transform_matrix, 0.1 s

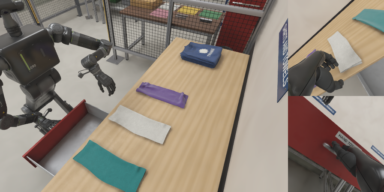R 146 -132 638, 75 0 -67, 67 0 75, 0, tips 65 95 80, 24 79 105, 5 84 111, -13 78 106, -37 100 104. L 448 128 962, 0 0 -100, -100 1 0, 42, tips 15 -18 124, 21 -75 125, 4 -76 125, -12 -76 122, -28 -78 109. Base. Camera 1053 -459 1761, -34 61 -72, 88 48 0
right matrix: -0.004 0.666 0.746 0.146 1.000 0.001 0.005 -0.132 0.003 0.746 -0.666 0.638; gripper: 0.000; thumb: 0.065 0.095 0.080; index: 0.024 0.079 0.105; middle: 0.005 0.084 0.111; ring: -0.013 0.078 0.106; little: -0.037 0.100 0.104
left matrix: -0.006 -1.000 -0.002 0.448 -1.000 0.006 -0.005 0.128 0.005 0.002 -1.000 0.962; gripper: 0.042; thumb: 0.015 -0.018 0.124; index: 0.021 -0.075 0.125; middle: 0.004 -0.076 0.125; ring: -0.012 -0.076 0.122; little: -0.028 -0.078 0.109
base: 0.000 0.000 0.000

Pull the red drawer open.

right matrix: -0.004 0.663 0.749 0.137 1.000 0.000 0.006 -0.132 0.004 0.749 -0.663 0.639; thumb: 0.064 0.096 0.079; index: 0.023 0.078 0.104; ring: -0.013 0.077 0.106
left matrix: -0.006 -1.000 -0.003 0.448 -1.000 0.006 -0.005 0.128 0.005 0.003 -1.000 0.962; index: 0.021 -0.076 0.125; ring: -0.012 -0.075 0.122; little: -0.028 -0.077 0.109
